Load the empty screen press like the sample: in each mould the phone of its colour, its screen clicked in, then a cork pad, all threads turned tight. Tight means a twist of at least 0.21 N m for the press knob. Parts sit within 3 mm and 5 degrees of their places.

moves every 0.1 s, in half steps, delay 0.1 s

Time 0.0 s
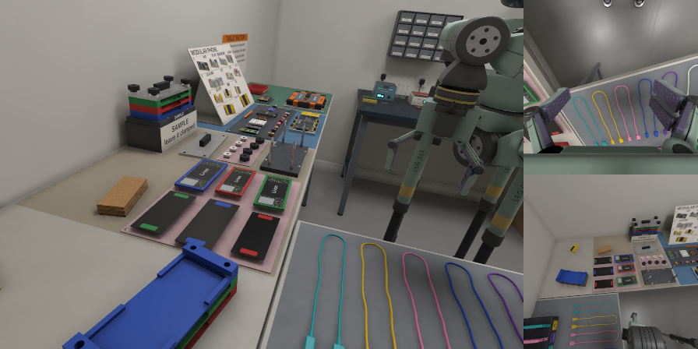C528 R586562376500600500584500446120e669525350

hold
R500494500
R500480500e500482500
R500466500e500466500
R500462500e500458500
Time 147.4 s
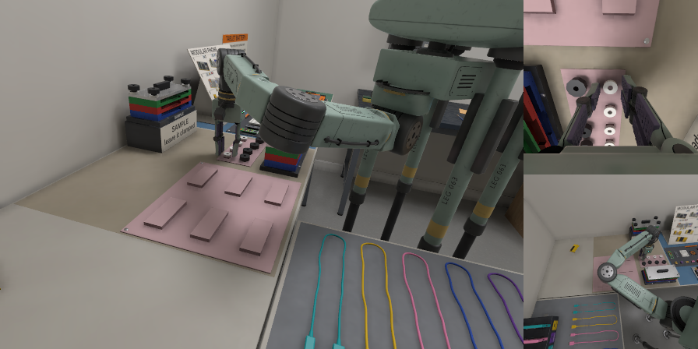C528 R484590457500600500404500526035e518538373

hold
R500498500500500500484
hold
hold
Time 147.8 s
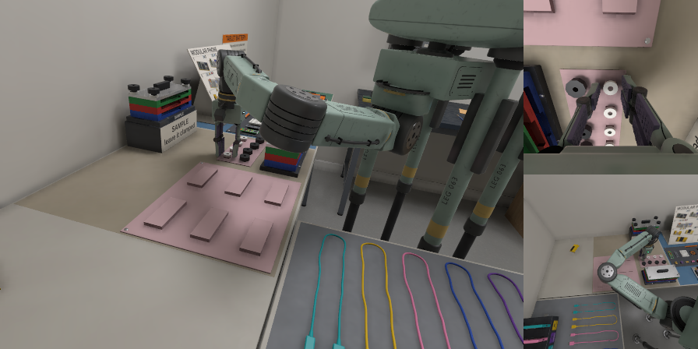C528 R484590457500600500404500526030e518537374

hold
hold
hold
R500500500500500500496
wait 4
R500480500
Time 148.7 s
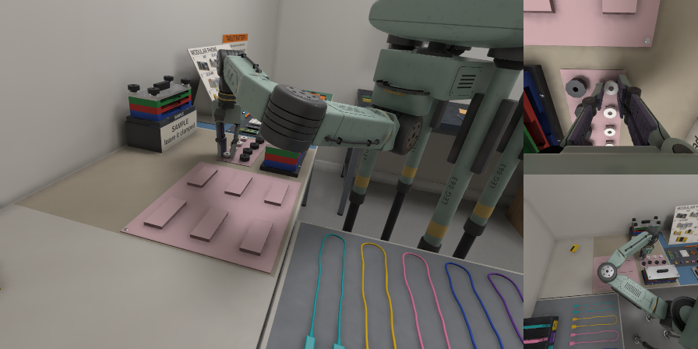C528 R484590457500600500404500526021e518537374

R500458500
R501430498
R507412498e509456505
R529416491e521452494
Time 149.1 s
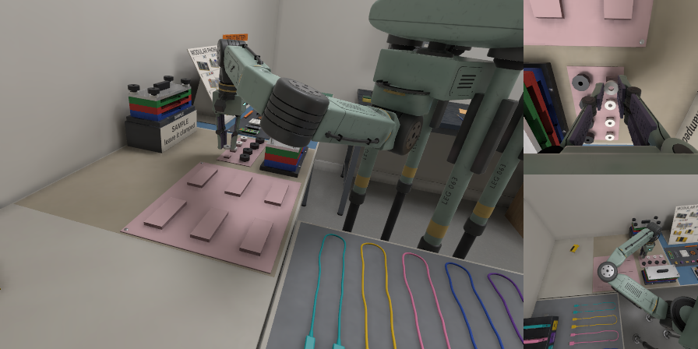C528 R484579457500600500404500526021e519531374

R557432480
R580458471
R591478467
R597488467e549494455
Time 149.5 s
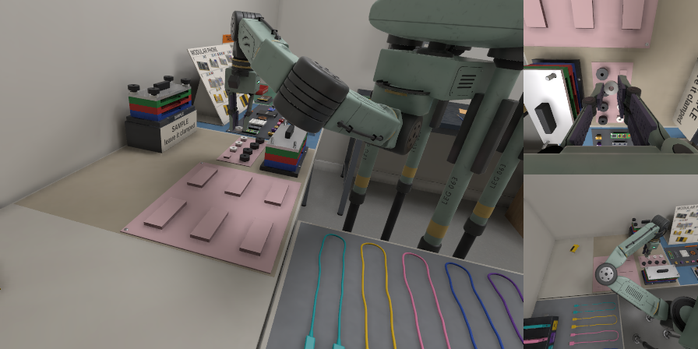C528 R497567452499600500404499526021e527526368

R599490464e553496453
R598492465e553500456
R597494467e551506459
R590496469e548508462
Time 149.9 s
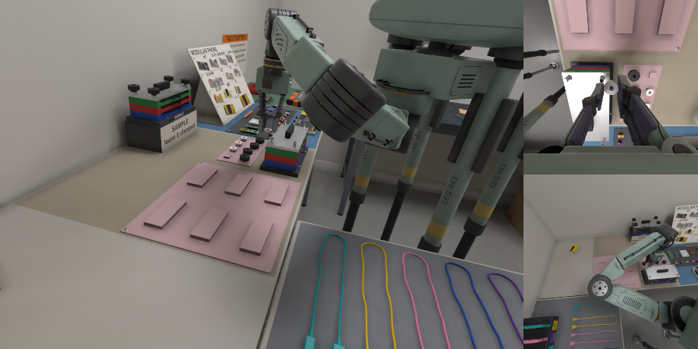C528 R517564445499600500404499526021e538526358

R576500473e543508468
R551512480
R525520489
R507514498
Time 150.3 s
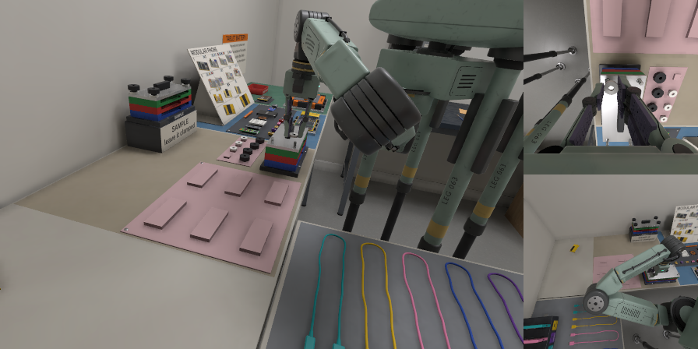C528 R531565439499600500404500526021e544528353

R502506501
hold
R500500500
R500500500
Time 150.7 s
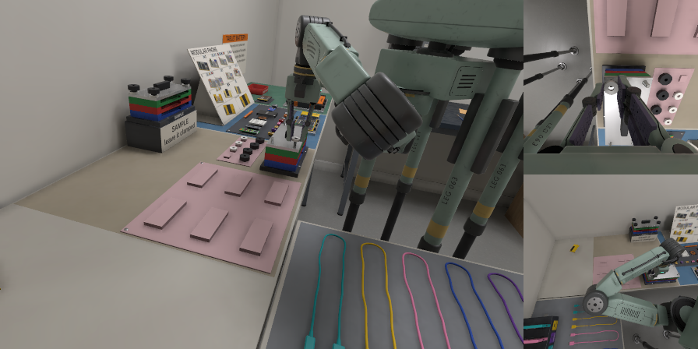C528 R531567439500600500404500526021e544528353

R500506500
R500512500
R500516500
R500518500
R500520500
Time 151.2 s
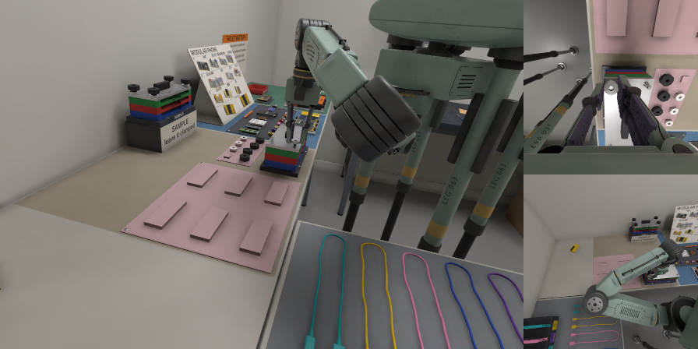C528 R531569439500600500404500526021e544530353

R500518500
hold
hold
R500500500
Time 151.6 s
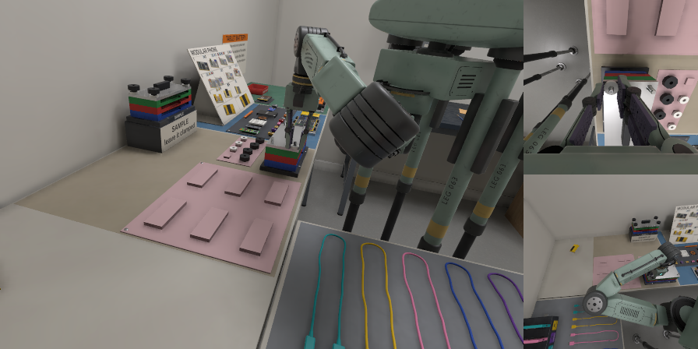C528 R531572439500600500404500526021e544531352

hold
R500500500500500500511
hold
hold
hold
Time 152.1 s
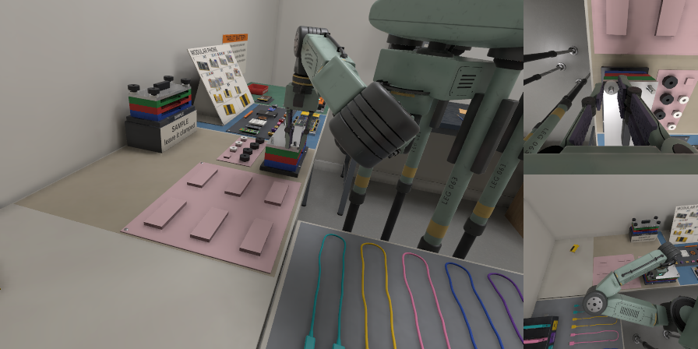C528 R531572439500600500404500526029e544531352

hold
hold
R500482500500496500500
R496462502500492500500
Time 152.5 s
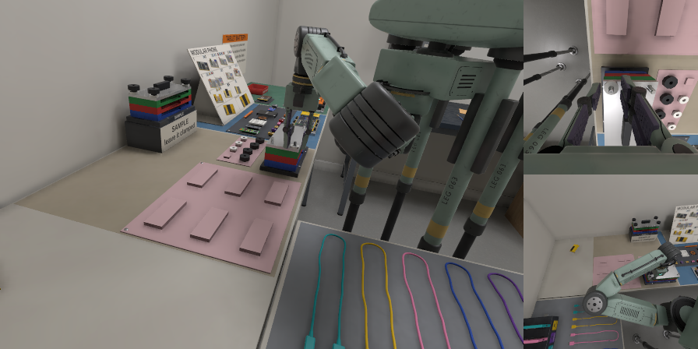C528 R531571439500600500403500525033e544531352

R476452516500484500503e494454519
R450456534500478500500
R427472548500474500500
R414492558500476500500
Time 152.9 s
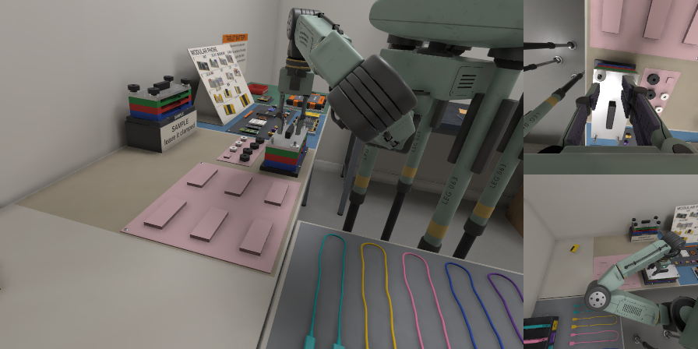C528 R522562446500600500401501511036e539521359

R409506561502476501500e445466561
R410514560500476503500e447478560
R417534555500476503500e433518554
R421556553502476501500e430540551
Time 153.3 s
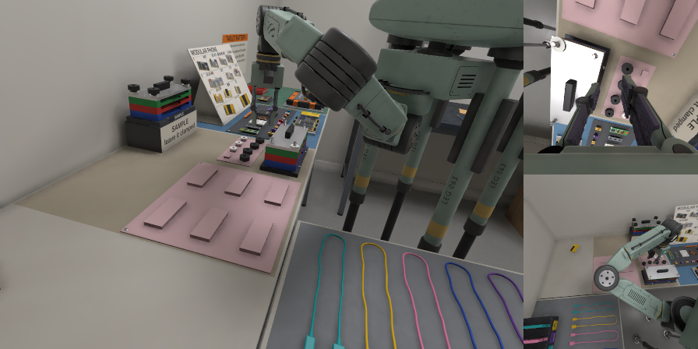C528 R504565458501600499400501494036e526518372

R427568548502476501500e446532546
R433566545500476503500
R449556535500482503500
R462548526502488501500
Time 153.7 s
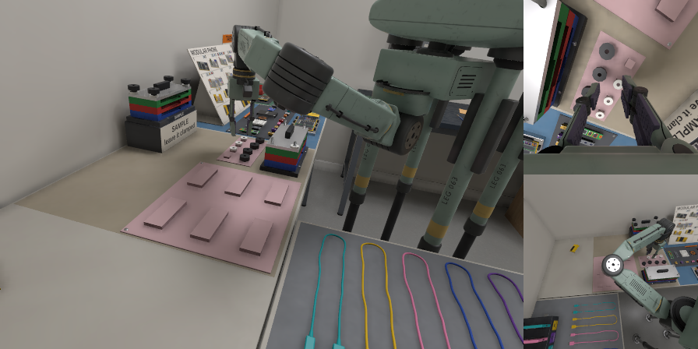C528 R490578468501600499403501478036e516523382

R481534513502494501500
R493520505
R500510500
R500506500
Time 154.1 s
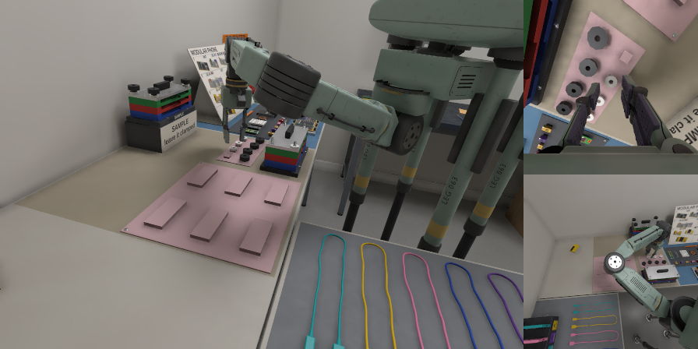C528 R488583469500600500403500475036e514526383

R500504500
hold
hold
R500514500
R500528500e498506499
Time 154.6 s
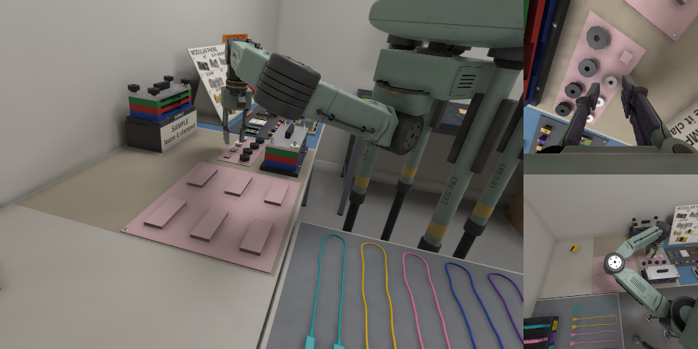C528 R488584469500600500403500475036e514527383

R500534500
R500524500
R500514500
hold
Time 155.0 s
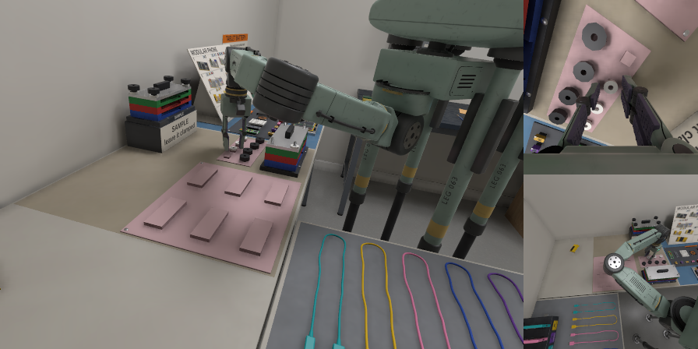C528 R488590469500600500403500475036e514529383

hold
R500498500500500500483
hold
R500500500
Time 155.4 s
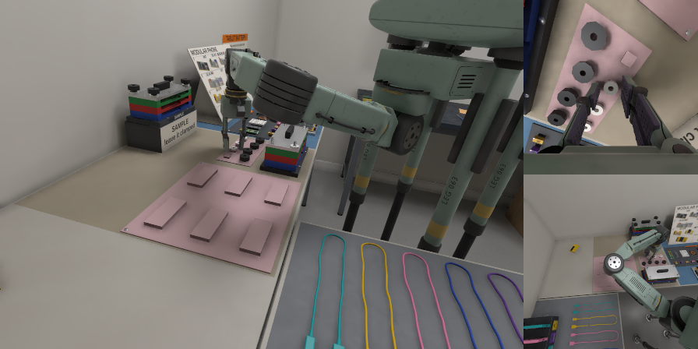C528 R488590469500600500403500475032e514529383

hold
hold
hold
hold
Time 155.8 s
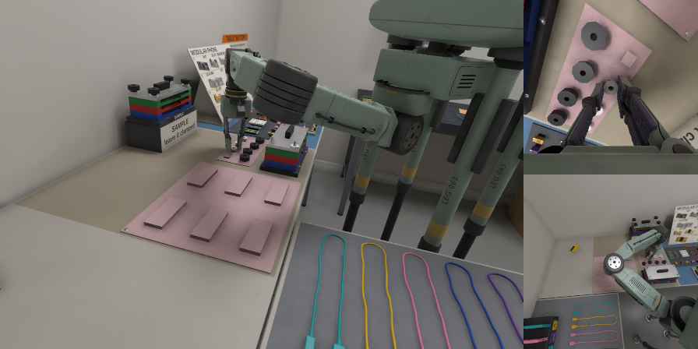C528 R488590469500600500403500475022e514529383

R500500500500500500496
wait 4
R500482500
R500458500
R500430500e510466503
R504414495e516458503
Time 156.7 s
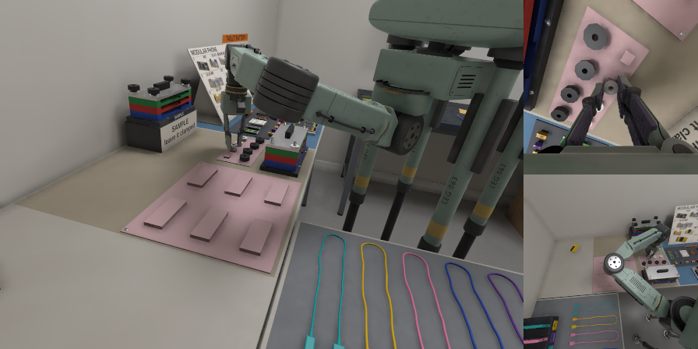C528 R488584469500600500403500475022e515525383

R521418481e524464487
R542434463e537472466
R561456444e549482445
R571474435e557492436
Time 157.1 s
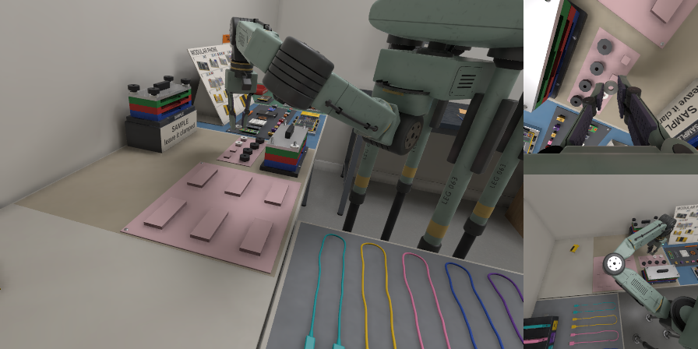C528 R493568464499600500403500475022e522519377

R577486431e560502433
R577488434e563506435
R570490439
R559496446
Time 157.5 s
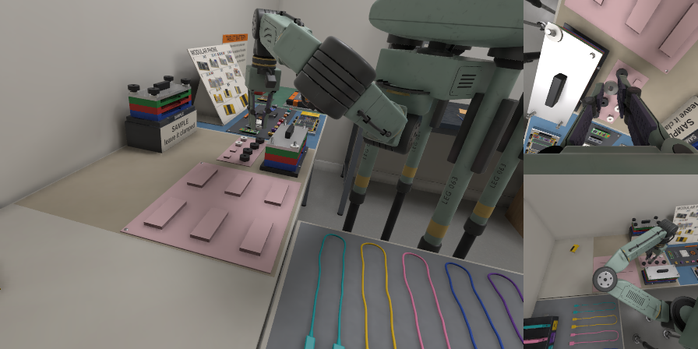C528 R509565450499600500403499475022e535520363

R537508466
R519518484
hold
R501506498
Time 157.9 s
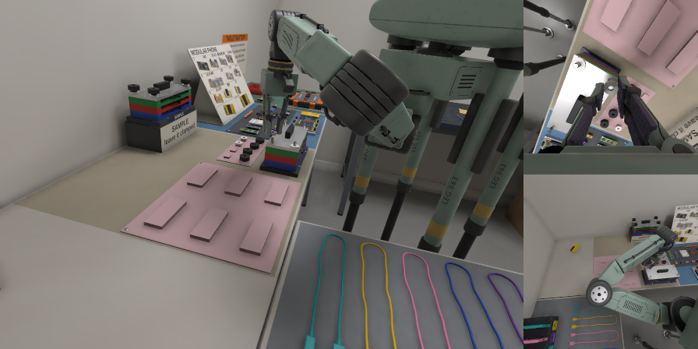C528 R516566444500600500403500475022e540522358

hold
hold
R500506500
R500512500
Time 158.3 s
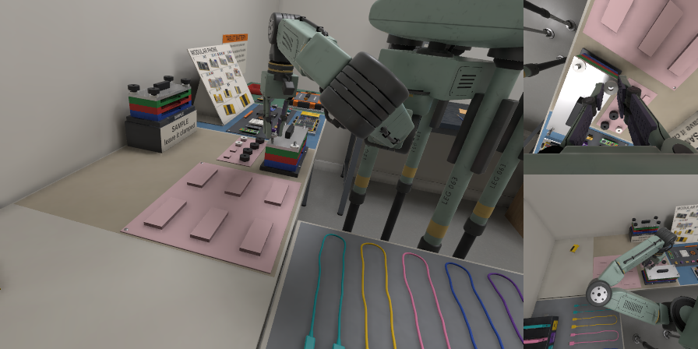C528 R516567444500600500403500475022e540523358

R500518500
R500518500
R500518500
R500518500
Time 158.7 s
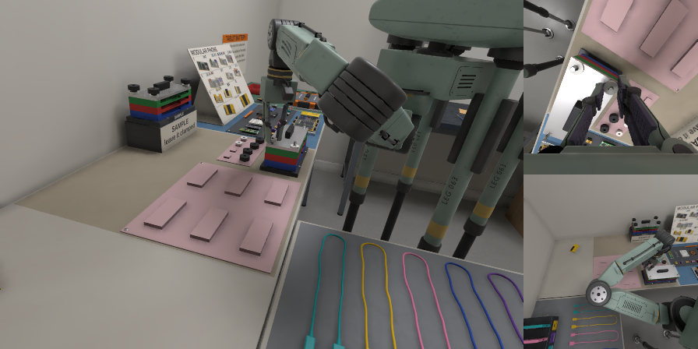C528 R516571444500600500403500475022e539525358

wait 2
R500500500
hold
R500500500500500500511
hold
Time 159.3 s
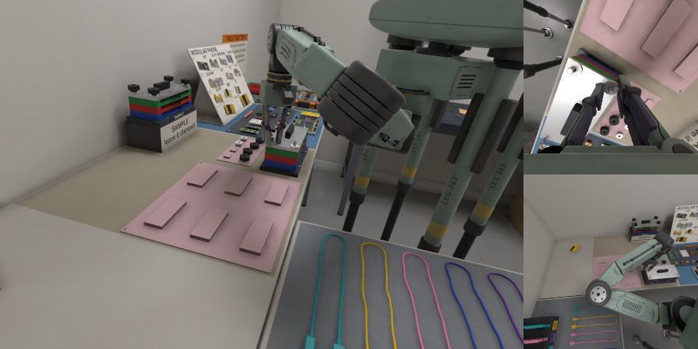C528 R516572444500600500403500475022e539525357

hold
hold
hold
hold
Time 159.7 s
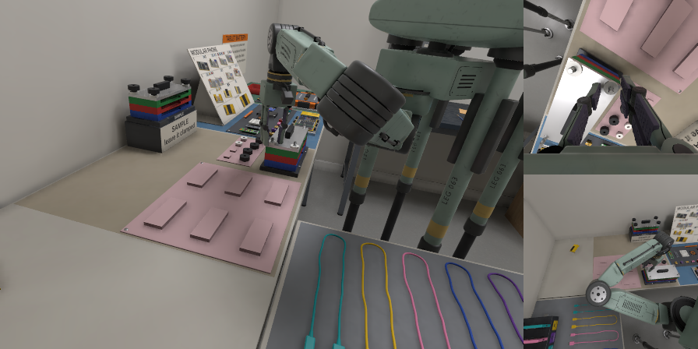C528 R516572444500600500403500475033e539525357

R500482500500504500500e504488501
R498462506500510500500
R482452527500520500503
R466460552500526500500
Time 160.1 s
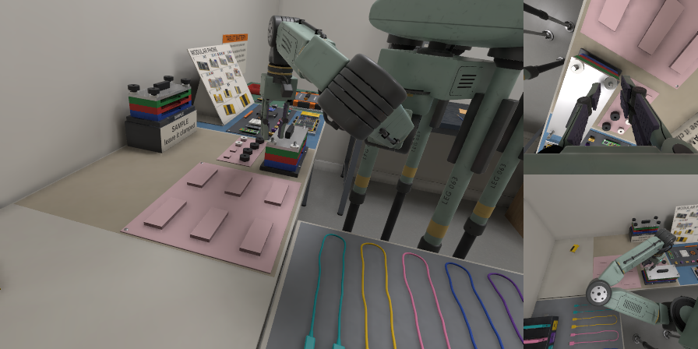C528 R514566446500600500402500483033e537522360

R449484575500530500500e429484568
R443512585500530500500e425494576
R442536590500530500500e424508580
R443552585500528503500e431522575
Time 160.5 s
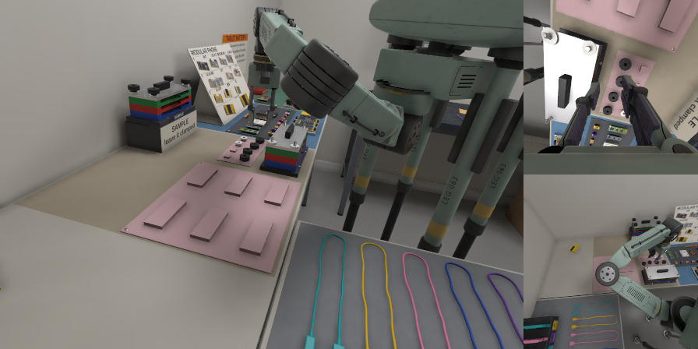C528 R503567463501600500400501505036e521521376

R445560580500526503500e439528569
R449560575502526501500e446532567
R461554561502522501500e459530554
R471546546502516501500e472526539
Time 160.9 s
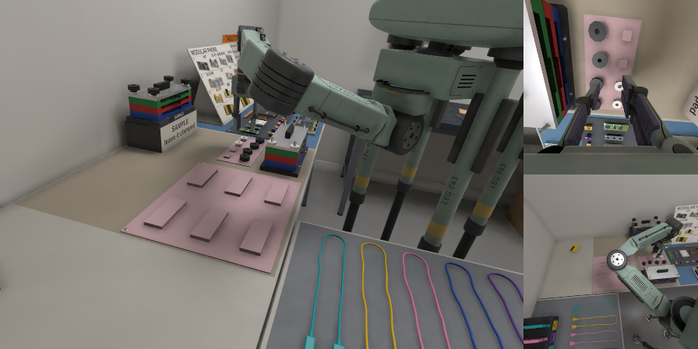C528 R493578479501600499403501523036e510527391

R485532524502508501500
R494522510502504501500
R499512502
R500506500
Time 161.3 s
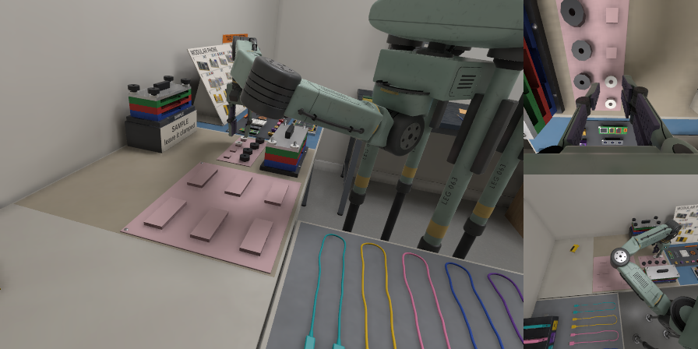C528 R491584482500600500404500527036e508530394

hold
R500502500
hold
hold
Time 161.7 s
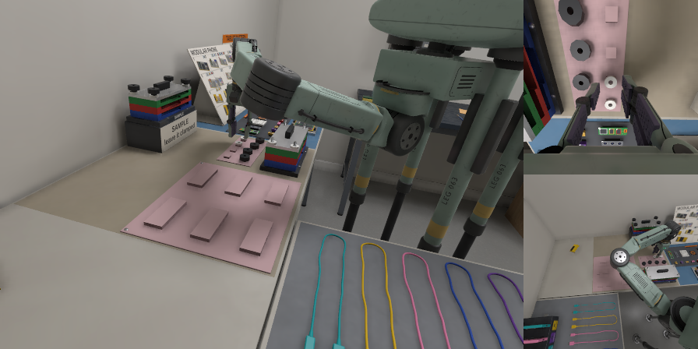C528 R491584482500600500404500527036e508530393

R500514500
R500528500
R500532500
R498524499
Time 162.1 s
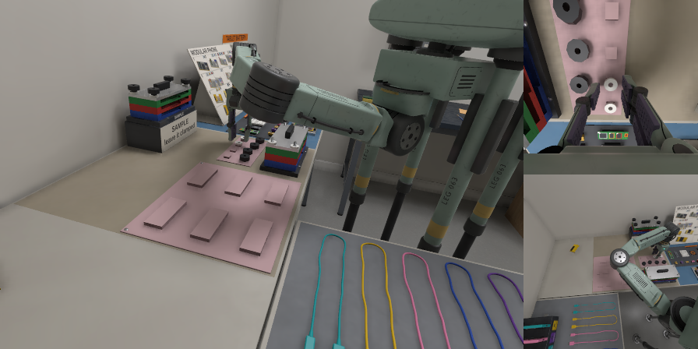C528 R491588482500600500404500527036e507533393

R501514498
hold
hold
R499500502500500500483
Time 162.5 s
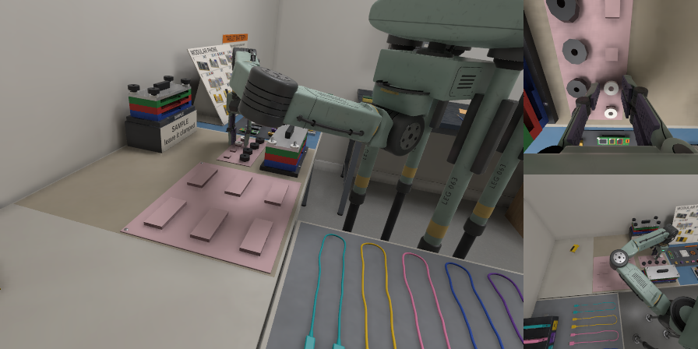C528 R491590482500600500404500527036e507534393

hold
R500500500
hold
hold
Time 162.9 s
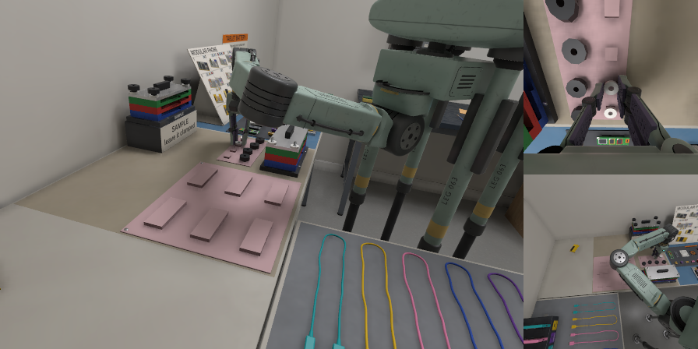C528 R491590482500600500404500527022e507534393

hold
R500500500500500500496
hold
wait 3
R500480500e504484498
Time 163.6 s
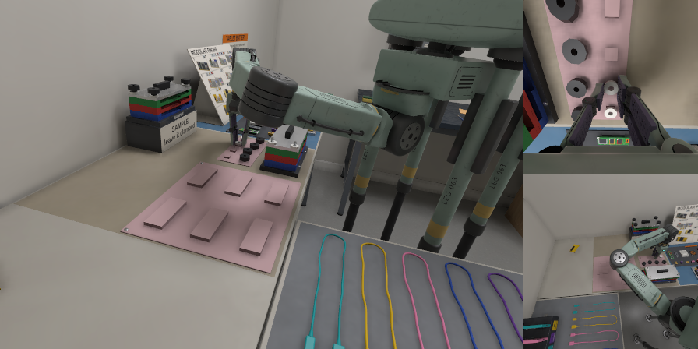C528 R491590482500600500404500527021e507534393

R500458500e507474498
R500430500e508464506
R504416501e510460506
R527414505e511458509
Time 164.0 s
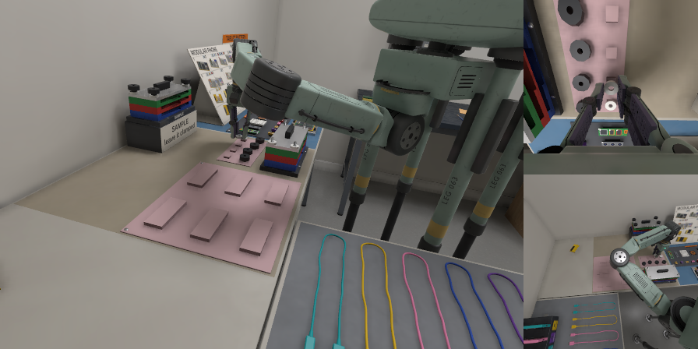C528 R491580482500600500404500527021e509527394

R555430510e511462509
R581456513e510466506
R594478517500500500500e509472508
R598486518e507476511
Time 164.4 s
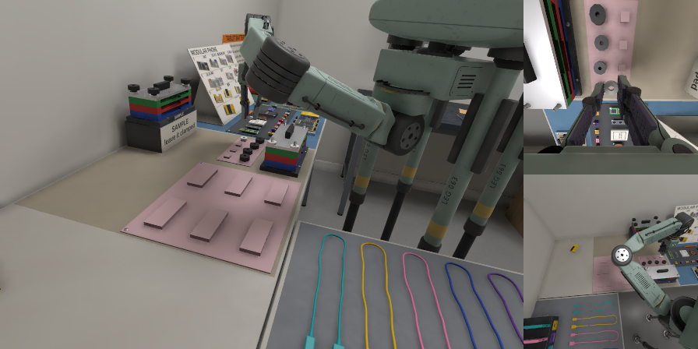C528 R504567484499600500404499527021e511519395

R598488518e501480517
R592490518e486504525
R578494514e482514527
R550508509
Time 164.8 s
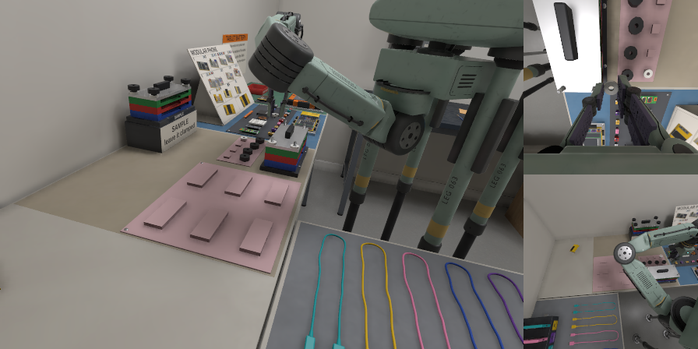C528 R524564487499600500404499527021e510518400

R523516504
R506514502
hold
hold
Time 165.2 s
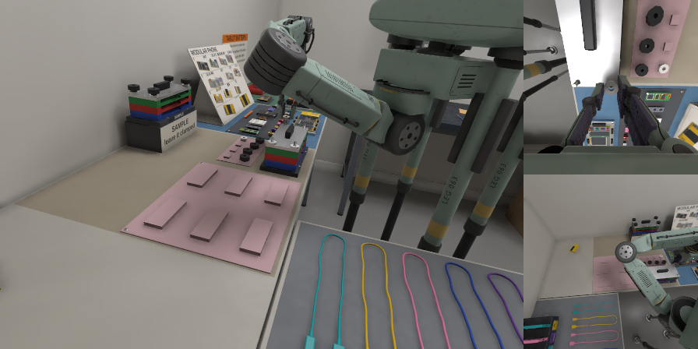C528 R528567488500600500404500527021e509519401

R500500500
R500502500
R500506500
R500512500
R500516500
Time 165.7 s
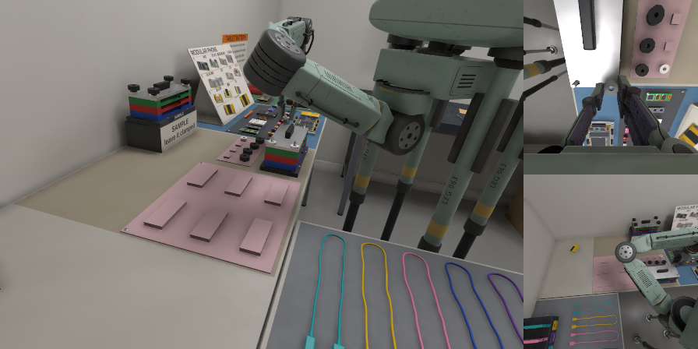C528 R528568488500600500404500527021e509520401

R500520500
R500520500
R500516500
R500510500
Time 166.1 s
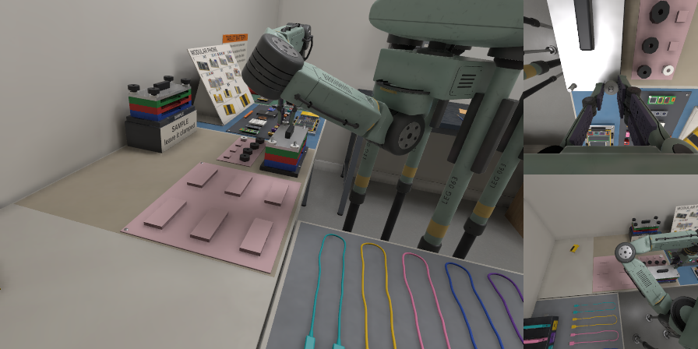C528 R528572488500600500404500527021e508522400

hold
hold
R500500500500500500511
hold
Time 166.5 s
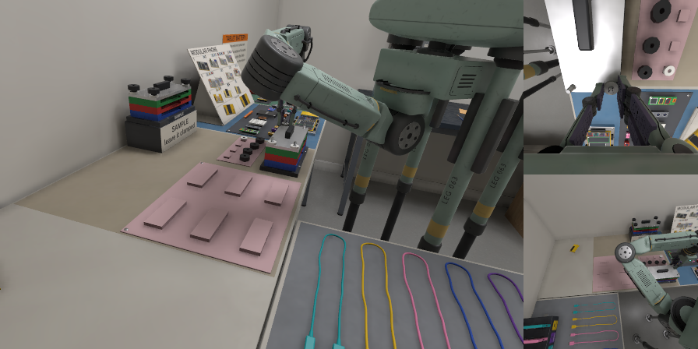C528 R528572488500600500404500527023e508522400

hold
hold
hold
hold
R500478500
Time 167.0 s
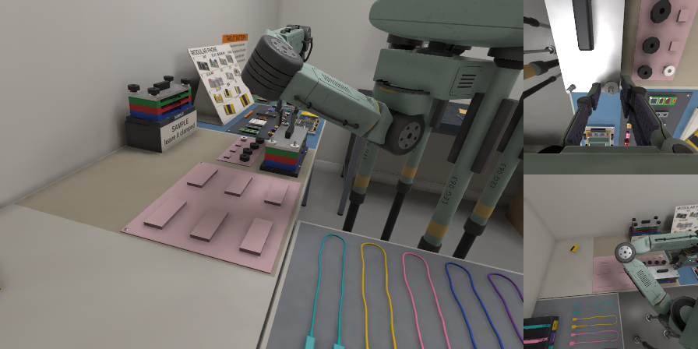C528 R528572488500600500404500527033e508522400

R493458502
R462456507500500500503e505486504
R429474513e499498507
R409510514e491516508
